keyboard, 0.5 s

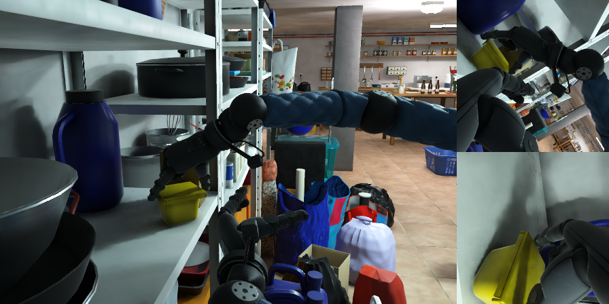R -105 253 778, -26 82 51, -92 -4 -39, 71, tips 17 -13 122, 29 105 124, 6 44 75, -13 40 66. L 64 229 603, 69 -17 71, 72 0 -70, 96, tips 17 13 122, 29 -106 123, 6 -107 125, -13 -40 67. Camera 321, 0 22 98, 100 1 0

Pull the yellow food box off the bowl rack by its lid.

R> x13 thumb 0 12 3 index -1 -12 2
